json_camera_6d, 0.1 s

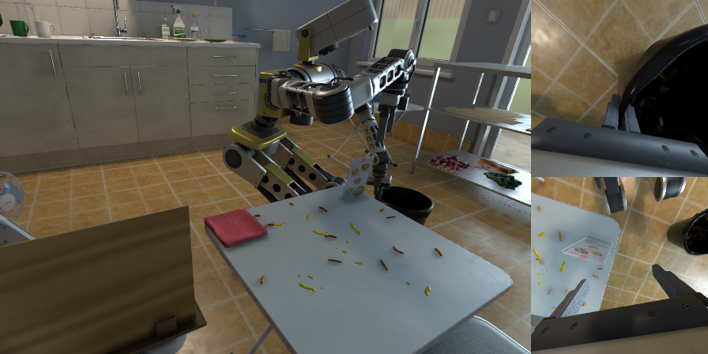R 367 -136 983, -4 91 41, 50 -34 79, 110. L 565 106 1610, 6 93 36, 85 13 -50, 6. Base. Camera 1012, 4 -91 -41
{"right": {"position": [0.367, -0.136, 0.983], "rotation": [-0.862, -0.243, 0.445, 0.505, -0.338, 0.794], "gripper": 0.110}, "left": {"position": [0.565, 0.106, 1.610], "rotation": [0.515, -0.336, 0.789, 0.855, 0.134, -0.501], "gripper": 0.006}, "base": [0.000, 0.000, 0.000]}

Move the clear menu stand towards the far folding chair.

{"right": {"position": [0.366, -0.136, 0.983], "rotation": [-0.862, -0.242, 0.445, 0.505, -0.338, 0.794], "gripper": 0.110}, "left": {"position": [0.565, 0.105, 1.608], "rotation": [0.515, -0.336, 0.788, 0.854, 0.123, -0.506], "gripper": 0.000}, "base": [0.000, 0.000, 0.000]}
